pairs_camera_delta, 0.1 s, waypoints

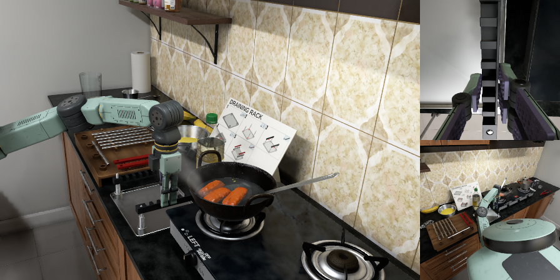R -123 161 1136, -4 92 39, 49 36 -79, 19. Base. Camera 699, 4 -92 -39

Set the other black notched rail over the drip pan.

position x=+0 y=+3 z=+1 rotation rx=-0.1 ry=-0.3 rz=-0.6 grip=-9 | base forward=+0 left=+0 turn_left=+0.0
